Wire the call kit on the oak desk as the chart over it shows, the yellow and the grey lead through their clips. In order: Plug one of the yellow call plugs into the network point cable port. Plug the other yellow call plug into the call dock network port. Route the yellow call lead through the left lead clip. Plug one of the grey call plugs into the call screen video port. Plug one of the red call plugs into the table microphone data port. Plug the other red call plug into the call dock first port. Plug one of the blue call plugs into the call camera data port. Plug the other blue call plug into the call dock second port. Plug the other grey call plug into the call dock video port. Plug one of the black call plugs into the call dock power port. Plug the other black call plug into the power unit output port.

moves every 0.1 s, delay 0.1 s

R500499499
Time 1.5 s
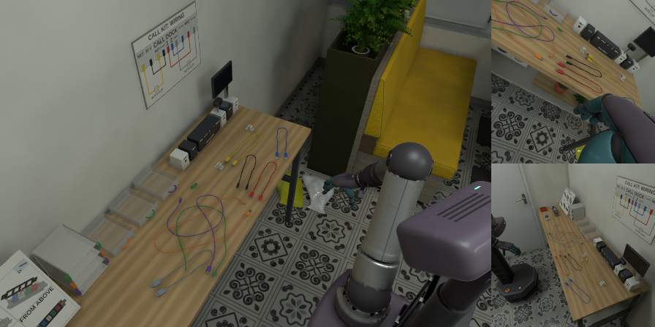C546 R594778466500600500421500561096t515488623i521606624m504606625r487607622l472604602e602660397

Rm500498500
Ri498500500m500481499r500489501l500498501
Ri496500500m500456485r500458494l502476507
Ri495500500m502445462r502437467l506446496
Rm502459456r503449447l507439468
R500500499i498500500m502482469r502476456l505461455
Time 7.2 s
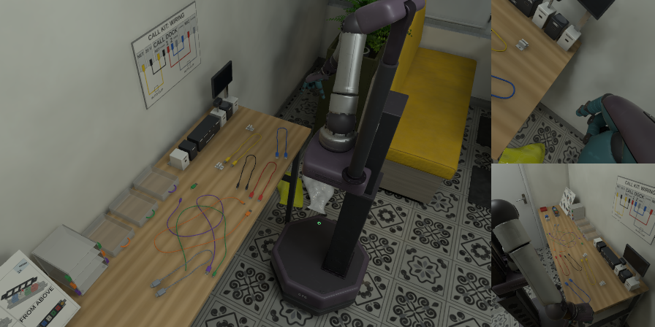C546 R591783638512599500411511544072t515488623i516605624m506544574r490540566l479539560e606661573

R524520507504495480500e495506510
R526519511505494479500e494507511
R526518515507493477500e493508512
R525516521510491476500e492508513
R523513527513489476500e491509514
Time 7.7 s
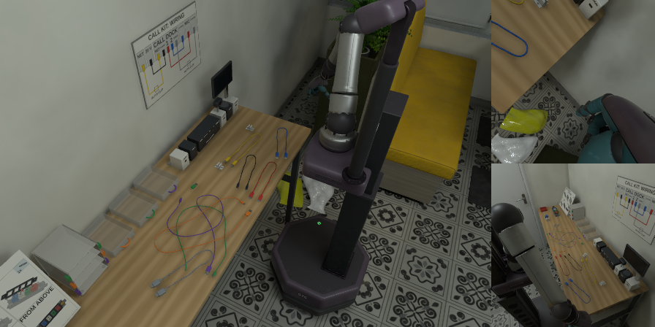C546 R602791642539592507414533539072t515488623i516606624m506544574r490540566l479539560e604664578

R518509533516487477500e490510515
R511505538518484478500e489511515
R502502542521482480500
R491499545523478483500
R477496547524475487500e486514516
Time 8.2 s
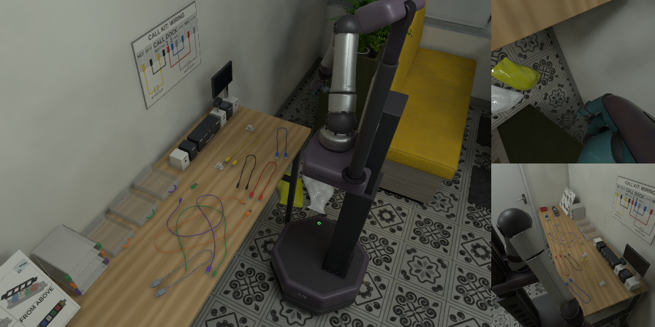C546 R608793658560572535420550533072t515488623i515605624m506544574r490540566l479539560e599669584

R463494546525472491500e486514516
R447494541524468495500e483515516
R433496532523464499500e483516515
R420497521520461503500e482517515
R410500507517458507500e482518515
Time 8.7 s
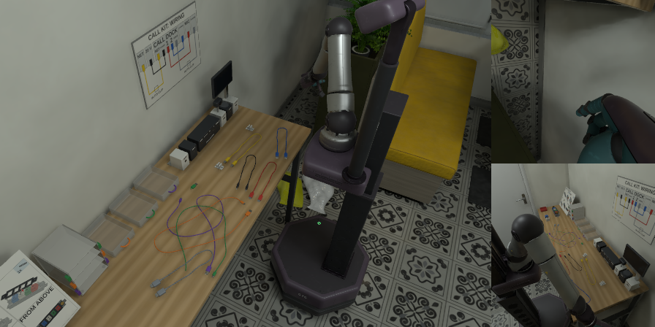C546 R590791676543548577415550516072t515488623i515605624m506544574r490540566l479539560e593674590

R403503491513455511500e482518514
R399506474508453513500e481519514
R397509456502451515500e479519513
R395508440497449515500e476518511
R394505428494446514500e470518508
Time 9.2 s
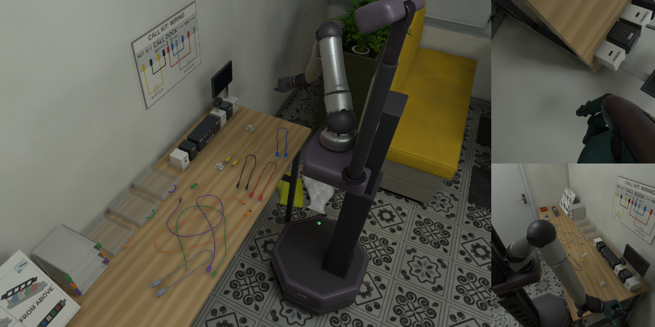C546 R549792671483538591413537468072t515488623i515606624m506544574r490540566l479539560e585681595

R391500418491444512500e463517503
R389495410490442509500e454516497
R393492403490441504500
R404492398491441499500
R420494397492442494500
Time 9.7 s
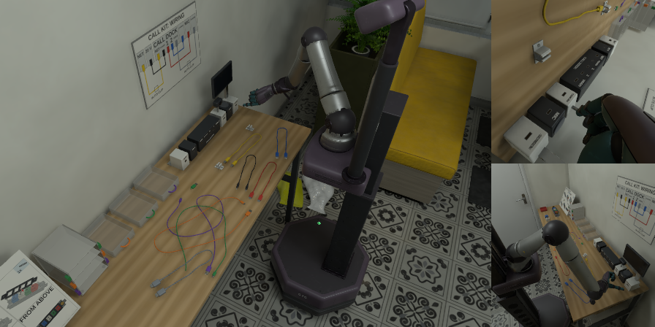C546 R504792636422540548457520412072t515488623i515606624m506544574r490540566l479539560e567687593

R438496400493445489500
R455499406494448485500e449512476
R470501415497452483500e454511474
R481502425499456481500e458511474
R489503436502461480500e461511472
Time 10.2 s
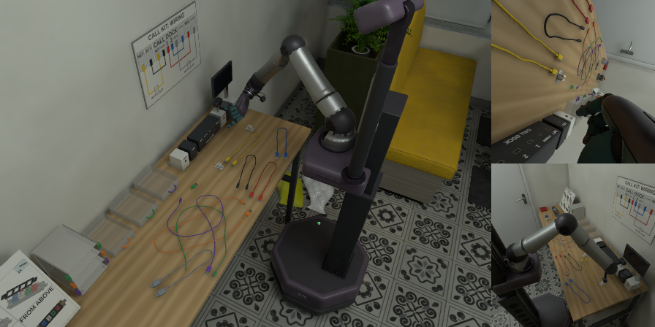C546 R482792596419556483528512405072t515488623i515606624m506544574r490540566l479539560e548691584

R494502446504465480500e465510472
R498502456506469480500e469509473
R500501464507473482500e473509475
R501500471508477483500e476508477
R501499478508480485500e480507479
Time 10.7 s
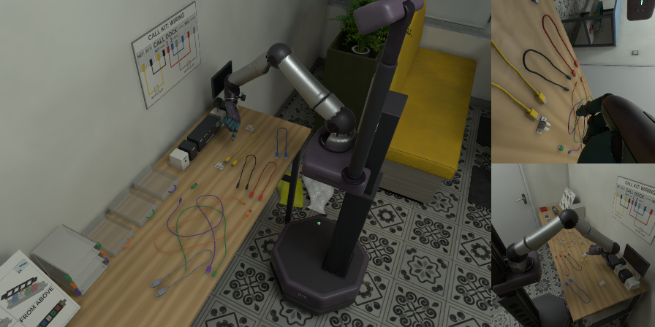C546 R482794576450575457569504428072t515488623i515606624m506544574r490540566l479539560e536694573

R501498483508484488500e483506482
R501498488507487490500e487505485
R502498491505491493500
R502498494504494495500
R501499497502496497500
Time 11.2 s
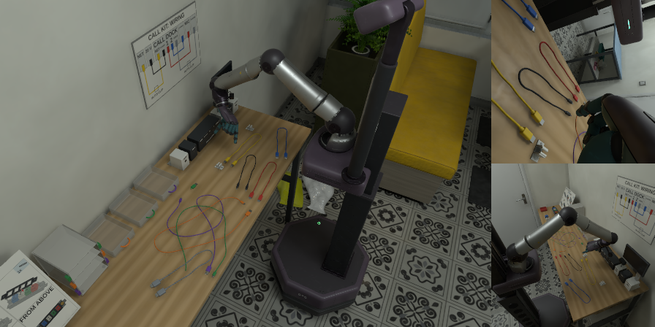C546 R483794570471585457582499443072t515488623i515606624m506544574r490540566l479539560e532695567

hold
hold
R502499500500500500500
hold
hold
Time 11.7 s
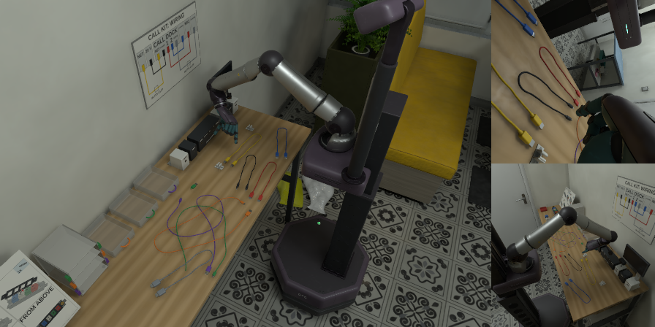C546 R483794569474587457584498445072t515488623i515606624m506544574r490540566l479539560e531695567

R501500500t500501500i500499500
R501502500t500512501i500489501
R501504500t500512501i500488501e495505496
R501507499t500515501i500485501e493506494
R501509499t500513500i500486500e492508493
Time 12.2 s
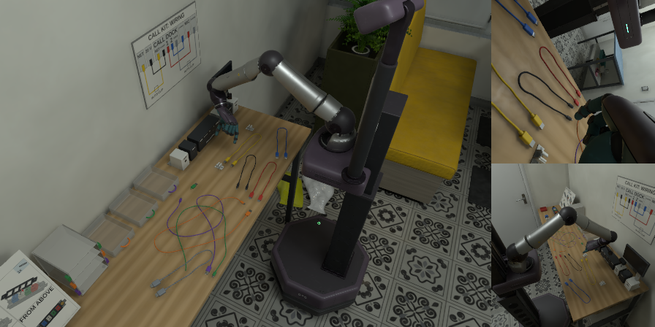C546 R483794569474587457584498445055t515499624i516594625m506544574r490540566l479539560e530696566

R501511499t500513500i500486500e491509494
R501513500t500513500i500488500e491511494
R501515500t500512500i500488500e491512495
R501517500t500510500i500488500e491513495
R501518499t500509500i500494500
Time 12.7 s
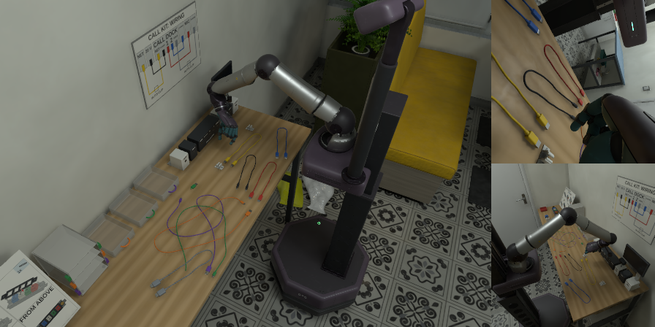C546 R483799569474587457584498445025t515518624i516573625m506544574r490540566l479539560e527700563

R501520499t500508500i500496500
R501520499t500503500i499497500
R501519500t500499500i499500500
R501518500t501508498i501491498m500500499r500501499l500500499
R501516500t500501500i500499500m500500501r500501500e494513498
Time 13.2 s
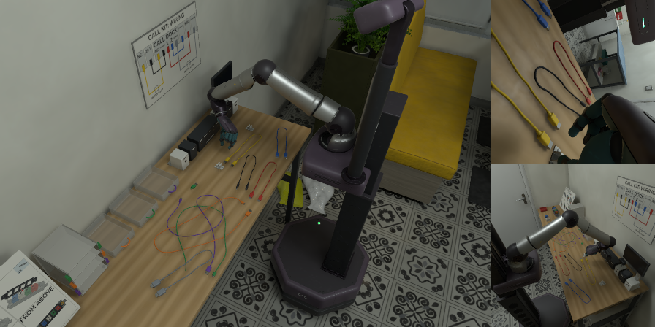C546 R482807569474587457584498445016t515525624i515568625m506544574r490540566l479539560e524705564

R501515499t500509498i501491498m500500499r500500499l500500499e493513495
R501512499t499498501i499502501m500500501r500500501l500500501e492512493
R501511499i499502501
R501508500
R501507500
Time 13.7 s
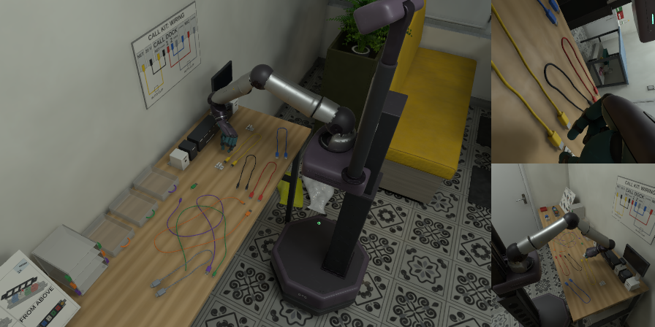C546 R482813568474587457584498445011t515528624i515565626m506543574r490540566l478539560e522709562

R501505500i500501500l500500499
hold
hold
hold
Rl501500500
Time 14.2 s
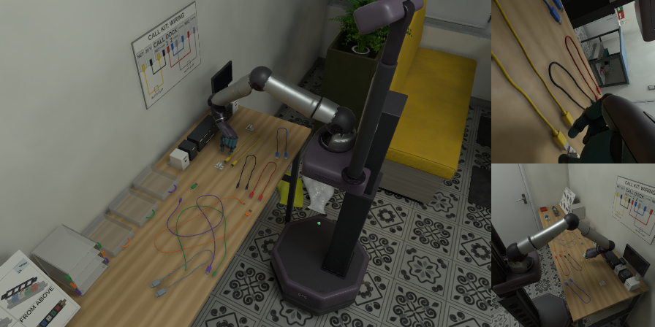C546 R483814568474587457583498445012t515528625i515566626m506544575r490540567l479539559e522710562

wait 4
R502499500
hold
hold
R502499500
hold
hold
hold
R503499493500502500500
R504499485500504500500
R505499480500505500500
R505499481500504500500
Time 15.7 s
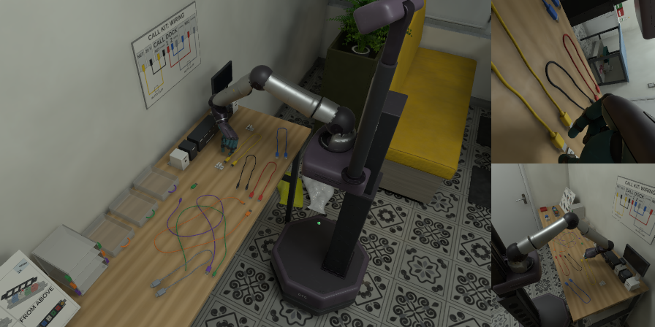C546 R483814565473587458582498442012t515528625i515566626m506544575r490540567l479539559e522707560

R504499487500503500500
hold
hold
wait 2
R502505502500498500500
R503510505500496500500
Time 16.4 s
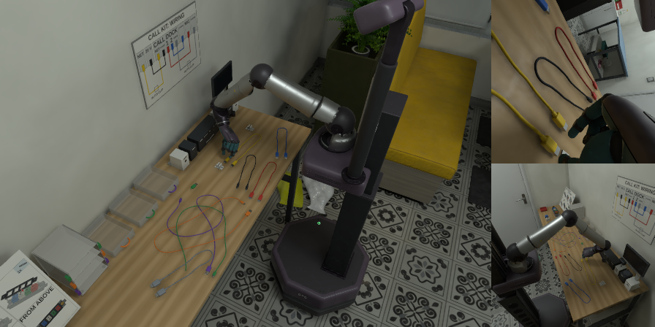C546 R484814562472587459580498440012t515528625i515566626m506544575r490540567l479539559e522706559

R503514505
R502515504500497500500
R502515502
R502514501
hold
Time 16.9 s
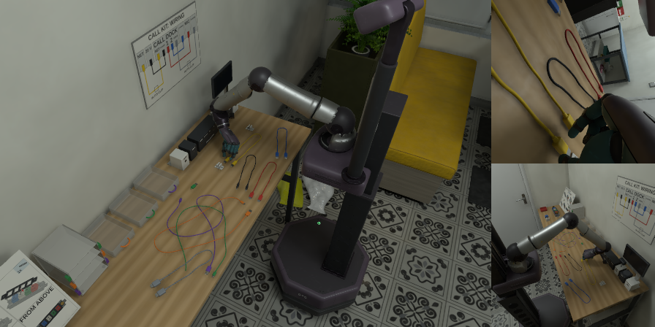C546 R485820563474587458583498444012t515528625i515566626m506544575r490540567l479539559e521711560

R501505500
hold
hold
Rt501505500i500494500
hold
Rt501506500i500494500
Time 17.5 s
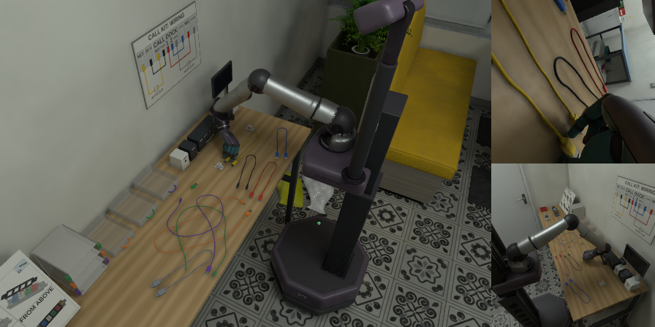C546 R485822563473587458583498444010t514529625i515564626m506544575r490540567l479539559e520712560

Rt501506500i501493500
Rt501506500i501493500
Rt501504500i501492500
Rt501505498i501493497m500500499r500500499
Rt502510496i502489495m500500497r500500497l500501498
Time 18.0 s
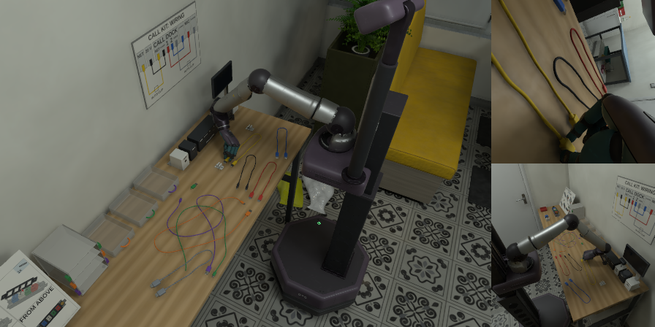C546 R485821563474587458583498444003t514534625i515559627m506544575r490540567l479539559e520712560

Rt502515495i503485494l501500497
Rm500500497r500500497
Rt502513496m500500497r500500497l501500498
Rm500500497r500500497l500500498
Rm500500497r500500497l500500498
